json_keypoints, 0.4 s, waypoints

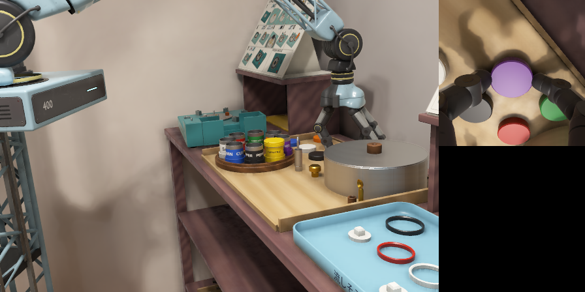R 776 387 34, 0 0 -100, 94 -33 0, 48, tips 0 -37 176, 30 110 169, 0 34 178, -30 109 169. Camera 700 -925 402, -20 95 -26, 98 18 -7
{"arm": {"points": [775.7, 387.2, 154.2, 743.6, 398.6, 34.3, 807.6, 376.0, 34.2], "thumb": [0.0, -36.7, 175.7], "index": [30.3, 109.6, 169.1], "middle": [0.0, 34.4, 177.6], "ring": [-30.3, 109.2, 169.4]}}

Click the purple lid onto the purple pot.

{"arm": {"points": [745.6, 382.0, 208.8, 720.6, 388.3, 88.7, 771.8, 374.6, 89.0], "thumb": [0.0, -25.8, 173.6], "index": [30.3, 99.5, 173.9], "middle": [0.0, 19.2, 174.2], "ring": [-30.3, 104.2, 172.0]}}
